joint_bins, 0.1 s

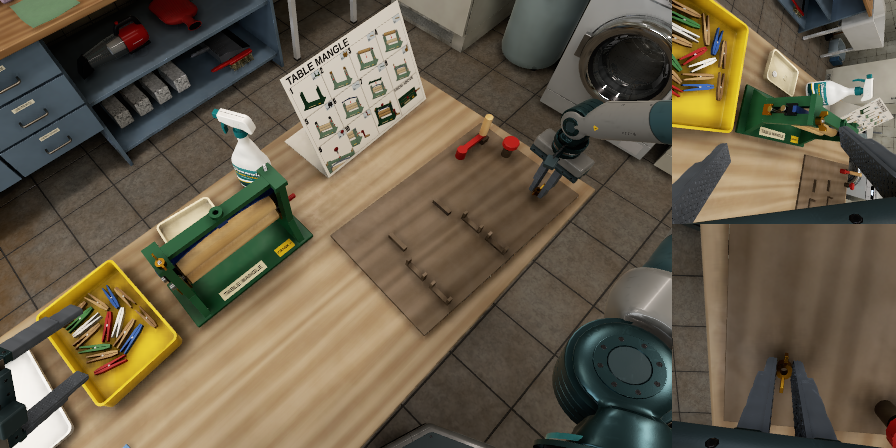R joints 77 119 -121 84 -77 48 -98, 59 -826 42, 0 0 -100, 83 -56 0, 17. L joints 87 12 -90 46 135 -61 22, 797 -77 299, 1 -79 -62, 1 -62 79, 128. Torso joints 839. Base. Camera 313 -73 994, 20 -45 -87, -94 -34 -4

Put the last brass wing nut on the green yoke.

124 126 137 136 123 132 148 1 128 128 128 128 128 128 128 255 128 128 128 128
